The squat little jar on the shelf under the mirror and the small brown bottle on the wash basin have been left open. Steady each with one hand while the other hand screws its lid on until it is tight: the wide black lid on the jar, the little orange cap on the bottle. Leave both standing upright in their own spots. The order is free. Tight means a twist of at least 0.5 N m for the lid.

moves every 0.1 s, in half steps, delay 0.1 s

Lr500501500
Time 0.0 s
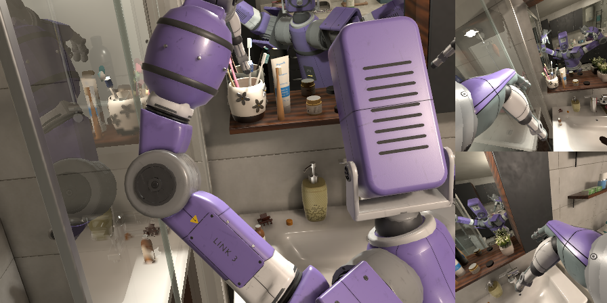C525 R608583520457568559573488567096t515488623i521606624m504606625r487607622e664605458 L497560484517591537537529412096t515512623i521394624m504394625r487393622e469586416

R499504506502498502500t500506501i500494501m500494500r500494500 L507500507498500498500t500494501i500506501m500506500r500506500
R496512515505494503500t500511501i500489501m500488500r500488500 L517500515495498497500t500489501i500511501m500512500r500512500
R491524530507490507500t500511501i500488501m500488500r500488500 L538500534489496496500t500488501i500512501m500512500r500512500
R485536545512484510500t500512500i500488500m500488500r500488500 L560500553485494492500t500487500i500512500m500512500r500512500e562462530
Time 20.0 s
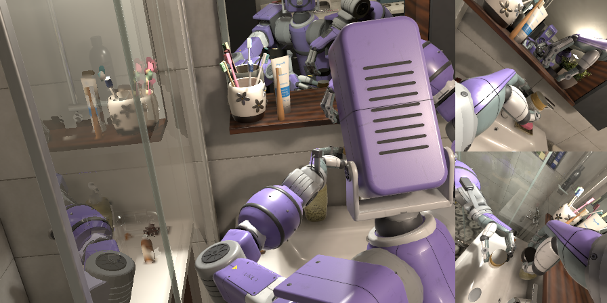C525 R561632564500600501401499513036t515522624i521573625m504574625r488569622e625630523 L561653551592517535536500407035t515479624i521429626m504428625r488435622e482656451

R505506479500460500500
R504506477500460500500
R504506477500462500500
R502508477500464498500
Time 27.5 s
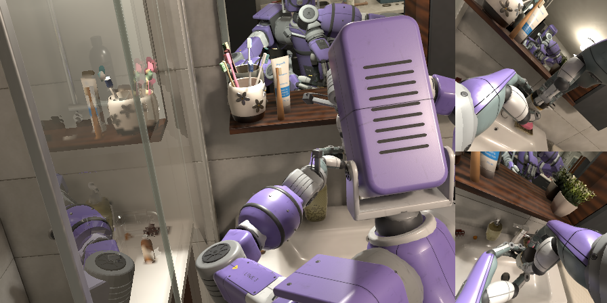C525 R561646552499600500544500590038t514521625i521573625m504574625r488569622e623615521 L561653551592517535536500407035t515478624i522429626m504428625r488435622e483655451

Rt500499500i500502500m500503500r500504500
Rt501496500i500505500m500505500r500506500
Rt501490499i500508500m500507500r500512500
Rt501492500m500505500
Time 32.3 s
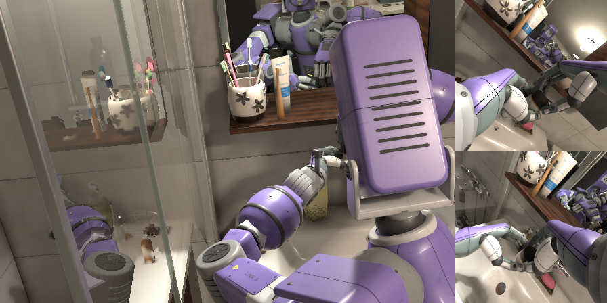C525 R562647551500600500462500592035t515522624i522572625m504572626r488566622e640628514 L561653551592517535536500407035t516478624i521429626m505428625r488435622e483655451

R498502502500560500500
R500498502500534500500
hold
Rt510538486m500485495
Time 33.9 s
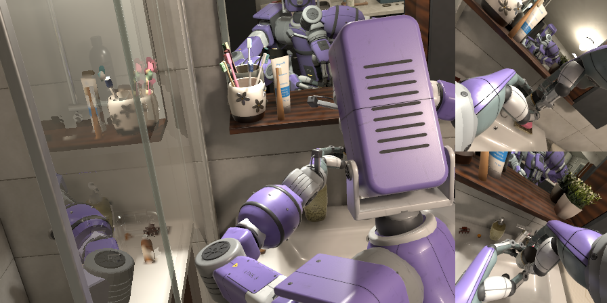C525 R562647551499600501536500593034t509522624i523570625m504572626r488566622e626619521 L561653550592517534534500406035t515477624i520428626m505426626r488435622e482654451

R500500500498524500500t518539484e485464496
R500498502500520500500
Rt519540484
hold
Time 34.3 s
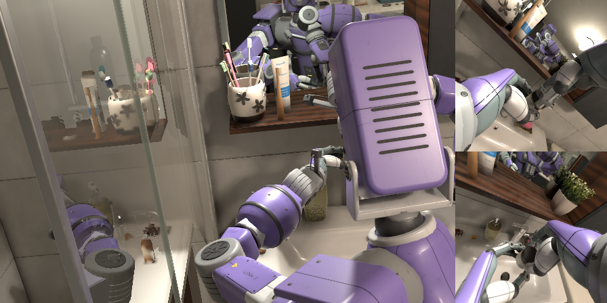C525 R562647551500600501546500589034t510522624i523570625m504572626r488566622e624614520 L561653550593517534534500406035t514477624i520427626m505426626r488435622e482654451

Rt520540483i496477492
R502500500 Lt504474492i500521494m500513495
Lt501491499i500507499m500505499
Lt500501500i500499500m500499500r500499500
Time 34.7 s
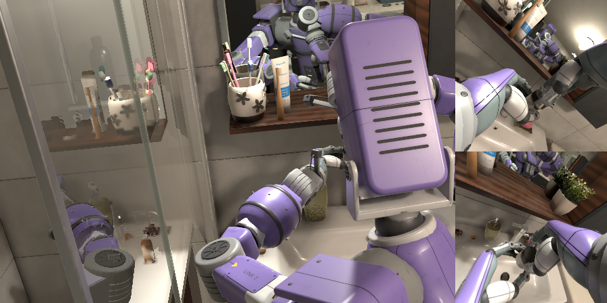C525 R562647551500600501546500589035t512522624i521571625m504572626r488566622e624614520 L561653550593517533534500406035t514477623i521427626m505426626r488435622e482654451

Rt515539483i499476492m501486495 Lt500502500i499499500r500498500
Rt506537485i500474492m501489496 Lt500502500i499498500m500497500r500497500
Rt495535487m501493498 Lt500502500i500499500m500498500r500497500
Rt489533488 Lt500506500i500497499m500495499r500493500
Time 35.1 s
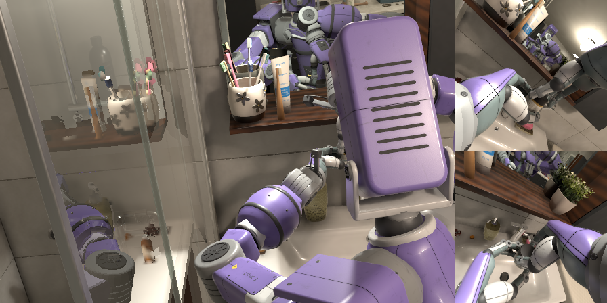C525 R562647551500600501547500588029t535526622i518573625m503566624r488566622e624614520 L561653551592518535536500407041t514479624i520423626m505424626r488432622e482655451

Rt487533488 Lt501509501i500493499m500491499r500488500
Rt487533488m502492497 Lm500494499r500488500
Rt487533488 Li500497500m499499500
Lt500501500i501501500
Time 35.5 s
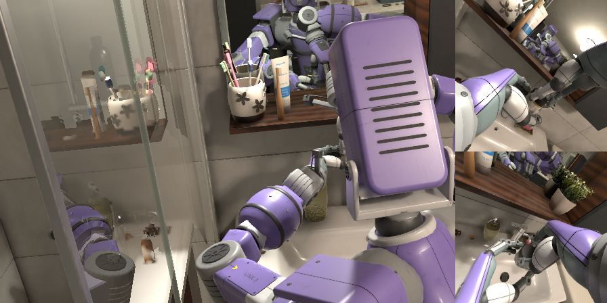C525 R562647551500600501547500588032t528524624i518573625m503569625r488566622e624614520 L561653551592517535536500407056t515487624i520417626m505416625r488420622e482656451

Rt491535486m502489496
hold
Li500501500
R500498500
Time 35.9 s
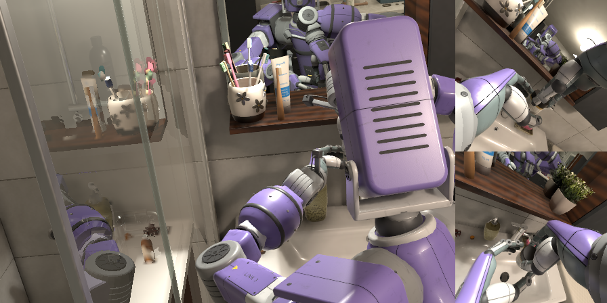C525 R562647551500600501547500588034t518523624i519573625m503571625r488566622e624614520 L561653551592517535536500407054t515488624i521418626m504418626r488419622e482656451

R500490500500496500500
R500480502500488500500
R500470502500480500500t499536486i501474492m502485495
R499460504500474500500 L498502500
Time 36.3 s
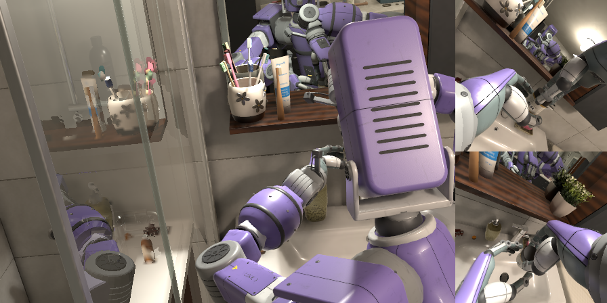C525 R562645552500600500544500590034t517523624i519573625m503572625r488566622e624614520 L561653551592517535536500407054t515488624i521419626m504418626r488419622e482656451

R497454509500472500500e514488489 L491510506500498500500
R492452515500470500500 L478522512
R479452534500474500500 L459540521502494502500
R466454552500478500500 L442556530502492502500
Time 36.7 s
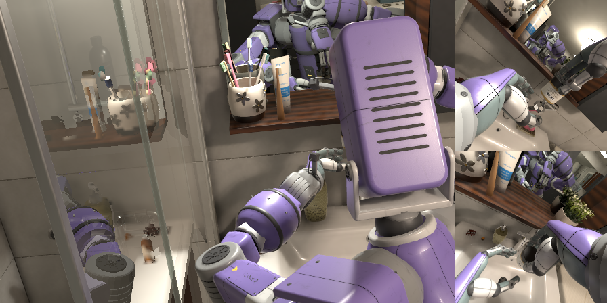C525 R561635554500600500523500597034t513523624i522572626m504573625r488566622e626612519 L558656552592517536537500407054t515488624i521419626m504418626r488418622e482656450

R458458564500482500500 L434566531502490502500
R457460568500484500500 L432564530502490502500
R461464571500488500500 L433564523502488502500
R468470576502492502500t505536487e448474507 L434562519502486502500
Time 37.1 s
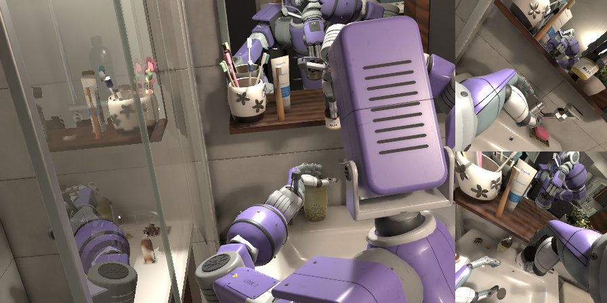C525 R553626567500600499510501599034t512523624i522572626m504573626r488566622e618607520 L544669559589518543543503410054t515488624i521419626m504418626r488418622e482660449

R481480582502498502500 L434564515502486502500
R492488586502504502500 L433560511500486502500
R503498589502510500500 L432560507498484502500
R507502588502512500500t506537486 L434556503499484504500
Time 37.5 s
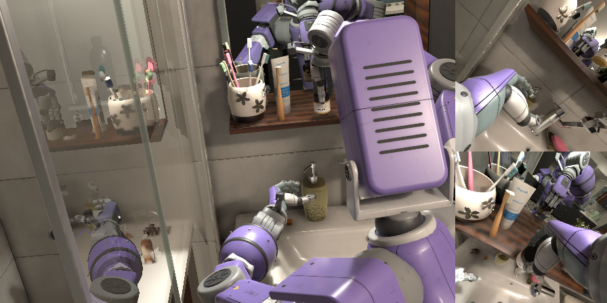C525 R549622584500600499510501600035t513522624i522572626m504573626r488566622e607603522 L530682562584519552552504415054t515488624i521419626m504418626r488418622e482667446

R508508582502512500500 L431556499499482504500
R508516570502514500500 L433552497499482504500
R505526544502514500500 L433550497497480505500
R501530520502512500500 L430548496495480505500
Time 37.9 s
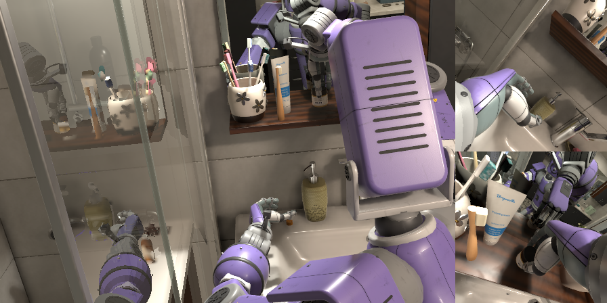C525 R551624600500600499519501598035t514522624i522572626m504572626r488566622e594603523 L516694562576522561562505422054t515488624i521419626m504418626r488418622e483674442

R501524504 L430548494493478505500e512538478
R502514500 L434544493493480505500e517538481
R502508500 L442538494493482505500e518532485
L453528496495486505500
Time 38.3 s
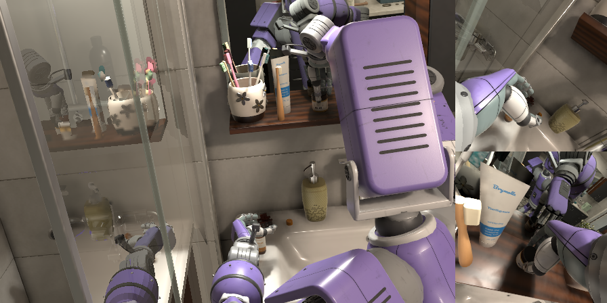C525 R551628601500600500522500598035t514522624i522572626m504572626r488566622e593605524 L501703561565528570573504431054t515488624i521419626m504418626r488418622e485681437

R498502500 L471518499497490505500
Rt506537486 L482512499498492502500
L492506499
hold
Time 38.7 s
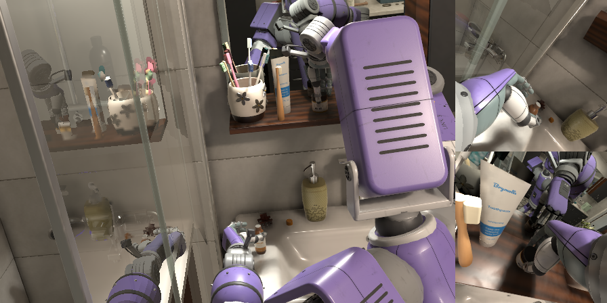C525 R551629601500600500522500598035t514522624i522572626m504572625r488566622e593606524 L495707560560531574577504436054t515488624i521419626m504418626r488418622e487685436

hold
hold
hold
Rt504529491i498481494m501489497
Rt501510498i499493499m500496499
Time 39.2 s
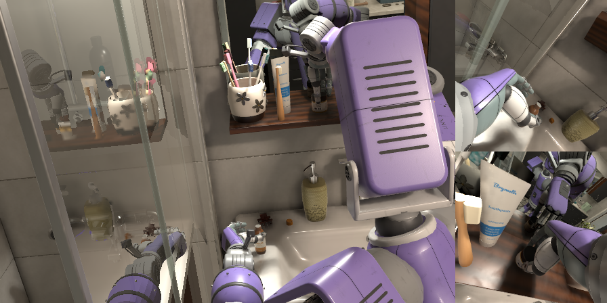C525 R551629601500600500522500598035t515522624i522572626m504572625r488566622e593606524 L495707561560531574577504436054t515488624i521419626m504418626r488418622e487685436

Rt500499500i500501500m500501500r500501500
Rr500502500
Rt500499500i500502500m500502500r500503500
Rt500499500i500502500m500502500r500503500
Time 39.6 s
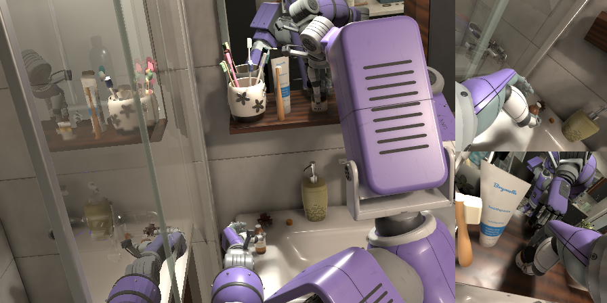C525 R551629601500600500522500598039t515520624i522574626m504573626r488567622e593606524 L495707561560531574577504436054t515488624i521419626m504418626r488418622e487685436

Rt500494500i500505500m500506500r500507500
Rt500491500i500507500m500508500r500512500
Rt500495500i499504500m500505500r500510500
Rt500499500m500501500
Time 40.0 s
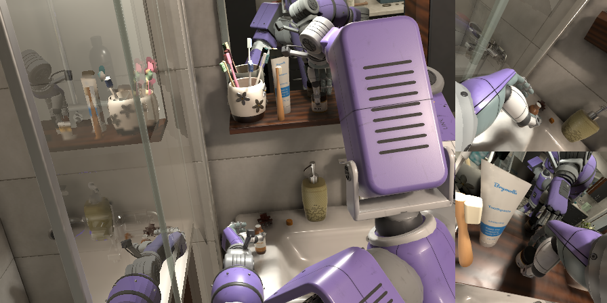C525 R551629601500600500522500598052t515513624i522580626m504580626r488577622e593606524 L495707561560531574577504436054t515488624i521419626m504418626r488418622e487685436

hold
Ri500499500
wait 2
R500498500
R500482498
R499462494
R497452480e494472487
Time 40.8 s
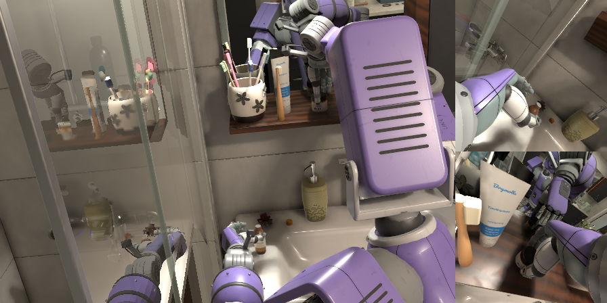C525 R551629601500600500522500598051t515514624i521579626m504580626r488580622e593605524 L495707561560531574577504436054t515488624i521419626m504418626r488418622e487685436

R490454465500498500500
R481472436500494498500
R473490409500492498500
R470502395500492498500
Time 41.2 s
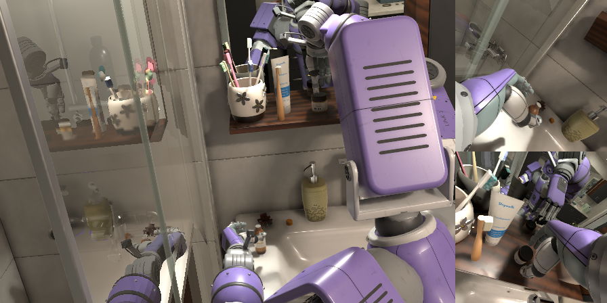C525 R548619594500600500520500598051t515514624i521579626m504580626r488580622e594600522 L495707561560531574577504436054t515488624i521419626m504418626r488418622e487685436

R468504392500490498500e539494493
R468510396497490496500e527492491
R465520398497490496500
R464548419497492496500
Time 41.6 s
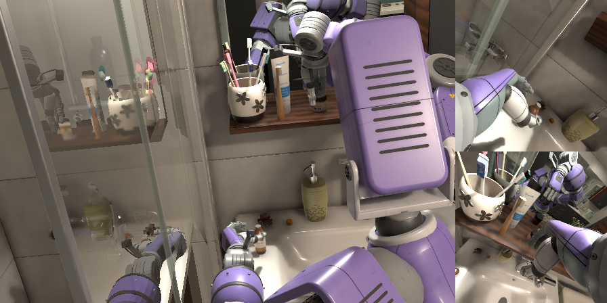C525 R542620572502600501514499599051t515514624i521579626m504580626r488580622e603599521 L495707561560531574577504436054t515488624i521419626m504418626r488418622e487685436

R464574443498490498500
R468596477496492499500
R472606501498494498500e494532515
R472608513498494498500e490534516
